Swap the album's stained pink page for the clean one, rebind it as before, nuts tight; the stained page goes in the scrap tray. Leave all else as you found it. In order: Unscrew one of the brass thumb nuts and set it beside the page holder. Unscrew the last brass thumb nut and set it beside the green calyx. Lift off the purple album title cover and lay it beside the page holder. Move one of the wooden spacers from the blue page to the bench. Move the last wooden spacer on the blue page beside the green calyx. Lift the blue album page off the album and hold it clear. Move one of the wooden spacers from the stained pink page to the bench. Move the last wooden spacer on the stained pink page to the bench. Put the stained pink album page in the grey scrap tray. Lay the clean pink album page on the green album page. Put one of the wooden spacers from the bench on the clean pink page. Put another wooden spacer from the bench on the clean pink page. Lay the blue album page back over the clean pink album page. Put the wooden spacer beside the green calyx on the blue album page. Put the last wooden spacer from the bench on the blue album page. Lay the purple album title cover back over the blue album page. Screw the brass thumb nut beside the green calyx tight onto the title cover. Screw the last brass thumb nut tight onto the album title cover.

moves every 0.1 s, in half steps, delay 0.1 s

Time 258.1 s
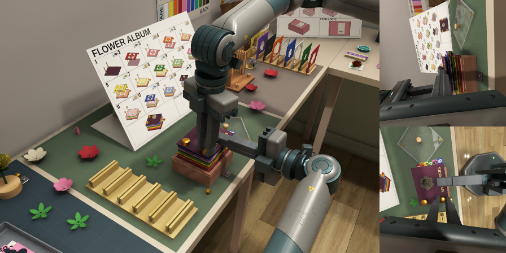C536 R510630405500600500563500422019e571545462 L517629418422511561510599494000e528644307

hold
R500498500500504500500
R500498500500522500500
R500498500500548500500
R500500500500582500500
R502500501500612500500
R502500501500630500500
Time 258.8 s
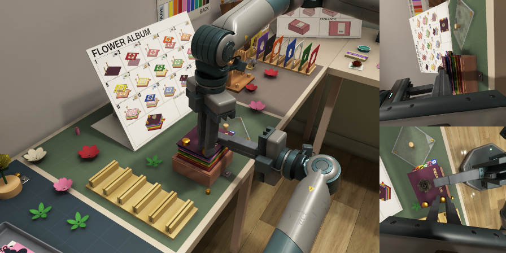C536 R510630405500600500538500407019e571545462 L517629418422511561510599494000e528644307

R502500501500638500500e496494495
R502500501501640498500
R502500501501640498500
R502500501501640498500
R503500499501640498500
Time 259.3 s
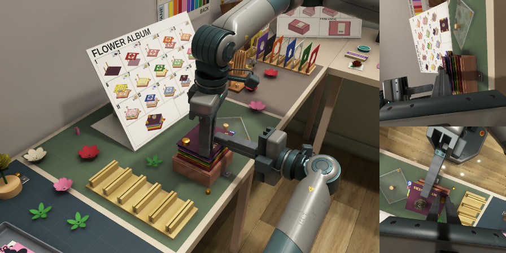C536 R510631405500600500446500416019e571544462 L517629418422511561510599494000e528644307

R503500499501642498500
R503500499501642498500
R501500498501642498500e498496499
R501500498499640497500
R501500498499640497500
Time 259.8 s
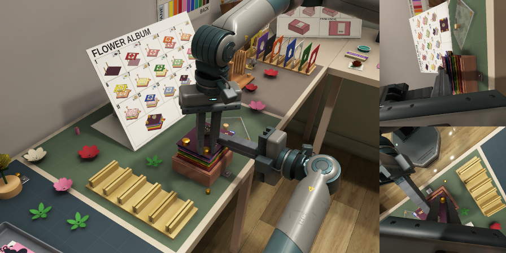C536 R510631405500600500400500499019e571544461 L517629418422511561510599494000e528644307

R501500498499640497500e496494495
R501500498499642497500
R501500498498642499500
R501500498498642499500
R501500498498640499500
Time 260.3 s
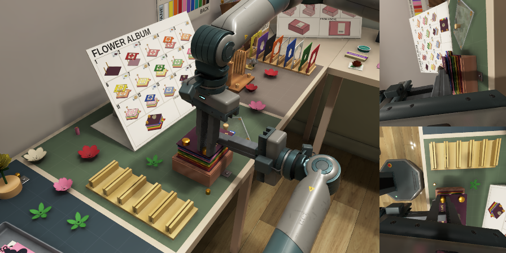C536 R510631405500600500436500577019e571542461 L517629418422511561510599494000e528644307

R501500498498640499500
R500500500498640499500e500496500
R500500500498642499500
R500500500498642499500
R500500500498642499500
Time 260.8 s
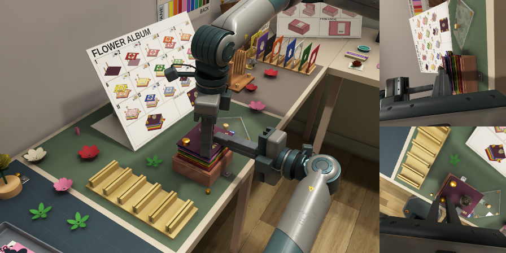C536 R510631405500600500529500596019e571541461 L517629418422511561510599494000e528644307

R500500500500642500500e498490496
R500500500500642500500
R500500500500640500500
R500500500500640500500
R500500500500636500500
